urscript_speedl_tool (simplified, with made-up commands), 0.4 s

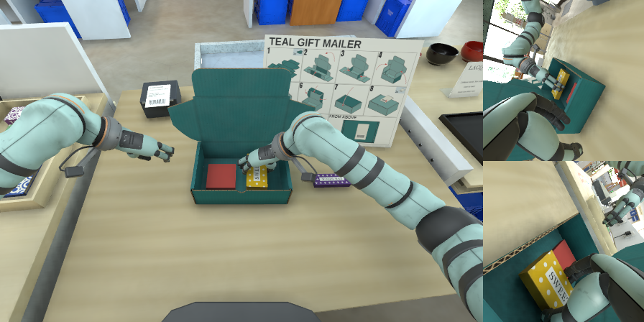R 45 502 349, 0 97 26, -100 0 -1, 50, tips 14 11 105, 18 75 107, 3 73 105. L -203 424 330, 0 93 37, -100 0 0, 30, tips 13 -18 104, 18 -61 105, 4 -60 105. Base. Head 0 45. Camera 546, 0 80 60, 100 0 0

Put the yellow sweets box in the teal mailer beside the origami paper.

right: speedl(in_tool([0.016, 0.001, 0.053, 0.00, 0.00, 0.00]), a=5)
right: rq_move(117)
right: set_thumb([0.000, -0.036, 0.005])
right: set_index([0.001, 0.007, -0.002])
right: set_middle([-0.001, 0.030, 0.005])
left: speedl(in_tool([0.000, 0.000, 0.000, 0.00, 0.00, 0.00]), a=5)
left: rq_move(161)
left: set_thumb([0.000, 0.000, 0.000])
left: set_index([0.000, 0.000, 0.000])
left: set_middle([0.000, 0.000, 0.000])
set_base([0.000, 0.000, 0.000])
set_head([0.00, 0.00])
